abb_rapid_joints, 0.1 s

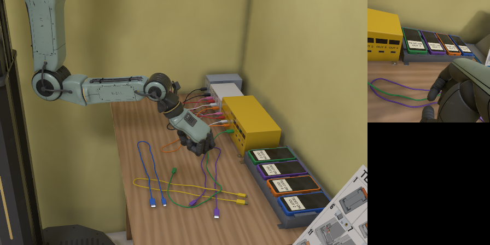R joints 22 -10 111 2 -66 20, 497 -127 69, 8 21 -97, 80 -60 -6, 3, tips 22 41 129, 24 73 131, 8 53 89, -13 48 80. Torso joints 761. Base. Camera 197 -1261 830, 19 85 -49, 98 -19 5
MoveAbsJ [21.9,-9.6,110.7,1.6,-65.7,19.5], vmax, fine, tool0;
g_MoveTo 2.9;
Set_thumb [22.1,40.6,128.7];
Set_index [24.2,72.7,130.9];
Set_middle [8.0,52.5,89.4];
Set_ring [-13.2,48.2,79.7];
Set_torso [760.7];
Set_base [0.0,0.0,0.0];

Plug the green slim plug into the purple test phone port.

MoveAbsJ [29.4,-11.7,111.9,10.2,-66.2,0.3], vmax, fine, tool0;
Set_thumb [22.1,40.7,128.7];
Set_middle [7.5,52.6,89.0];
Set_ring [-13.2,48.1,79.4];
Set_base [0.2,0.0,0.0];
